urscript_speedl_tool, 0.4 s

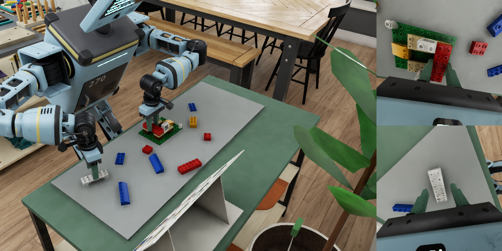R -319 881 879, -1 100 0, -53 0 85, 55. L -120 875 1155, 1 100 0, -61 0 -79, 30. Base. Camera 938, 2 60 80, 100 -4 0

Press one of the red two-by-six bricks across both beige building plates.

speedl(in_tool([0.000, 0.000, 0.000, 0.00, 0.00, 0.00]), a=5) # right
rq_move(128) # right
speedl(in_tool([-0.001, -0.002, 0.038, 0.00, 0.00, 0.00]), a=5) # left
rq_move(253) # left
set_base([0.000, 0.000, 0.000])
